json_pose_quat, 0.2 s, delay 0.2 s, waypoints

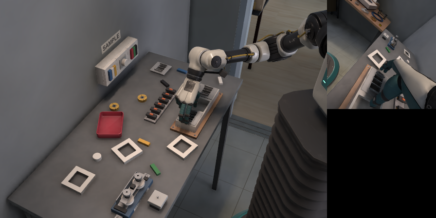R 380 -315 67, 0 -1 -100, 62 78 0, 87, tips 14 -8 124, 24 93 125, 6 94 125, -10 41 56, -22 42 51. Base. Camera 665 672 1042, -13 -72 -68, -98 18 0
{"arm": {"position": [0.380, -0.315, 0.067], "rotation": [0.003, 0.329, 0.944, -0.003], "gripper": 0.087, "thumb": [0.014, -0.008, 0.124], "index": [0.024, 0.093, 0.125], "middle": [0.006, 0.094, 0.125], "ring": [-0.010, 0.041, 0.056], "little": [-0.022, 0.042, 0.051]}, "base": [0.000, 0.000, 0.000]}

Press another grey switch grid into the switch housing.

{"arm": {"position": [0.379, -0.317, 0.077], "rotation": [0.001, 0.405, 0.914, 0.001], "gripper": 0.089, "thumb": [0.014, -0.005, 0.124], "index": [0.024, 0.099, 0.125], "middle": [0.006, 0.099, 0.125], "ring": [-0.010, 0.040, 0.064], "little": [-0.021, 0.039, 0.057]}}
